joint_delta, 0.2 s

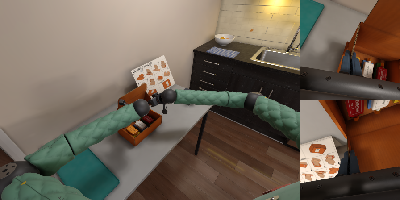R joints 67 32 -74 104 31 -64 57, 897 11 162, 74 27 -62, -33 94 2, 2. L joints 86 47 -94 118 -139 92 102, 800 220 182, 61 32 -73, 49 -87 2, 2. Torso joints 670. Base. Camera 130 330 816, 73 -31 -61, -41 -91 -4

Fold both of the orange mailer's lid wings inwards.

R433524512535329578572498 L484489446540342539561498 B500500500
